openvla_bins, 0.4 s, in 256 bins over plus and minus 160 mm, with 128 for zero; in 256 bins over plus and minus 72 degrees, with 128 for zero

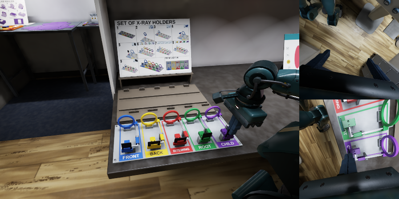R 279 105 488, 0 80 60, -15 -59 79, 0. L -455 203 94, 0 80 60, -87 29 -39, 110. Base. Head -29 37. Camera 460, 0 -80 -60

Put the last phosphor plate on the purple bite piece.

128 130 130 128 128 128 0 128 128 128 128 128 128 255 128 128 128 128 128
